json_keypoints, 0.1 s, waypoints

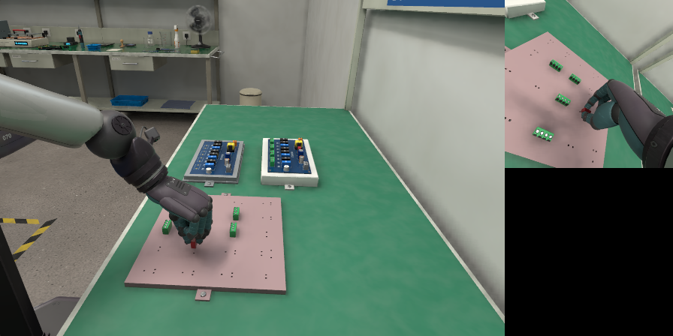R 516 -103 28, 1 0 -100, 100 -1 1, 0, tips 15 38 124, 16 57 125, 6 44 67, -10 40 59, -21 39 53. Base. Camera 646 -589 422, -4 89 -45, 100 6 2
{"arm": {"points": [515.5, -103.0, 148.2, 506.4, -102.7, 28.2, 526.4, -102.8, 28.3], "thumb": [15.0, 37.7, 124.0], "index": [16.0, 56.8, 124.8], "middle": [6.4, 44.2, 66.8], "ring": [-9.5, 40.0, 58.7], "little": [-21.0, 39.5, 53.3]}, "base": [0.0, 0.0, 0.000]}

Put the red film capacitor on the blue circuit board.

{"arm": {"points": [516.4, -75.7, 177.4, 507.2, -75.5, 57.3, 527.3, -75.6, 57.4], "thumb": [16.4, 47.4, 120.4], "index": [17.8, 47.7, 121.8], "middle": [6.4, 44.2, 64.0], "ring": [-9.6, 40.5, 57.5], "little": [-21.0, 40.4, 52.0]}, "base": [0.2, -0.4, 0.000]}
